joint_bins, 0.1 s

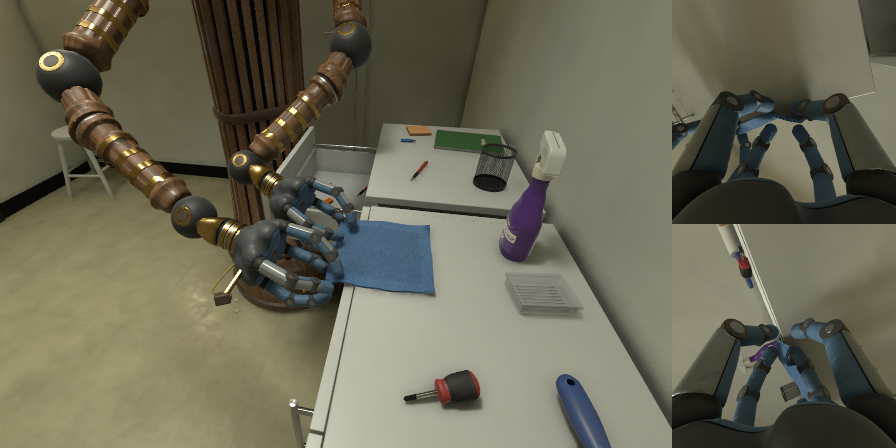R joints 65 57 -112 76 17 15 -79, 843 -293 802, 80 55 -25, -60 67 -45, 31, tips 0 -25 178, 27 0 179, 0 26 179, -27 0 179. L joints -23 61 -109 54 8 -98 58, 735 -189 800, 89 37 -28, -45 81 -36, 38, tips 0 28 179, 33 0 179, 0 -30 179, -32 0 179. Torso joints 352. Camera 1188 -504 1223, -67 45 -59, 56 83 -1

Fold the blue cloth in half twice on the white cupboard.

128 127 128 128 128 128 128 31 128 130 128 127 128 128 128 126 128 130 128 128 129 128 129 129 128 128 130 38 128 127 128 127 128 128 128 129 128 129 128 128 128
